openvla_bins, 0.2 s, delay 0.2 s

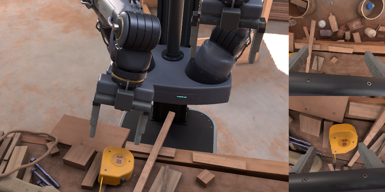R -60 81 724, -22 90 37, 98 18 12, 84. L 163 -89 722, -2 78 62, 98 12 -13, 110. Camera 1408, 2 -78 -62

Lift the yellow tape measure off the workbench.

129 144 134 125 128 128 195 128 128 128 128 128 128 255
